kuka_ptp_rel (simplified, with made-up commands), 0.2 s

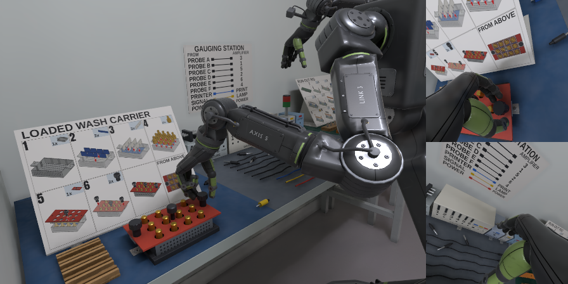R joints 111 11 -86 106 -105 95 -86, 424 51 363, 0 0 -100, 100 0 0, 96, tips 15 -12 123, 21 106 124, 4 106 125, -13 107 122, -28 104 102. L joints -42 22 63 122 45 -82 10, 144 552 75, -13 -12 -98, -73 -66 18, 35, tips 15 -22 125, 23 -72 125, 6 -72 126, -10 -40 66, -21 -39 60. Torso joints 471. Base. Camera -444 750 394, 89 -36 -29, -39 -92 -6

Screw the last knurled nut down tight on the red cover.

L: PTP_REL {A1 0.13, A2 0.08, A3 -0.16, A4 -0.31, A5 -0.10, A6 0.17, A7 -0.09}
L: GRIP(27.7)
L: SET_thumb({thumb_x 0.2, thumb_y -6.9, thumb_z 0.0})
L: SET_index({index_x 0.0, index_y 4.8, index_z 0.0})
L: SET_middle({middle_x 0.0, middle_y 6.4, middle_z 0.4})
